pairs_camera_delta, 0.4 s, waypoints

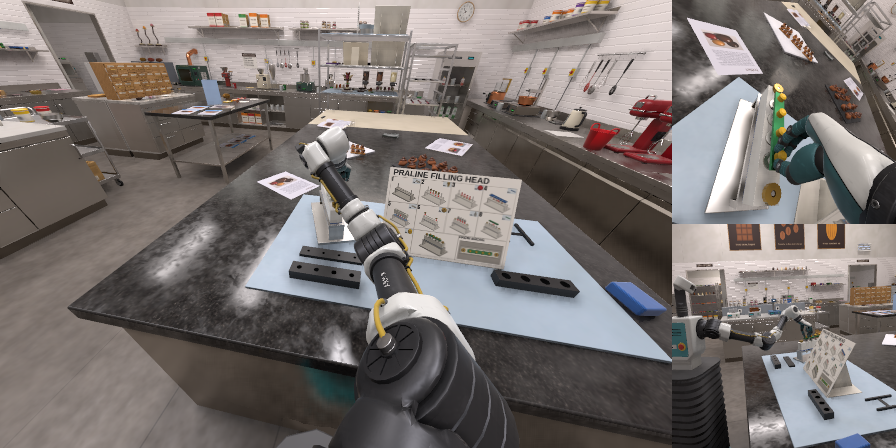R -9 -121 807, -3 81 58, 17 -57 80, 7, tips 14 35 124, 24 56 125, 6 58 125, -10 43 56, -22 42 51. Base. Head -58 34. Camera 564, 3 -81 -58

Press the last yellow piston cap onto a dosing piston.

position x=+0 y=-2 z=-1 rotation rx=+0.2 ry=+0.0 rz=+0.0 grip=-7 thumb thumb_x=+3 thumb_y=+22 thumb_z=-9 index index_x=-2 index_y=-10 index_z=-4 middle middle_x=+0 middle_y=-12 middle_z=-6 ring ring_x=+0 ring_y=-1 ring_z=+0 little little_x=+0 little_y=+0 little_z=+0 | base forward=+0 left=+0 turn_left=+0.0
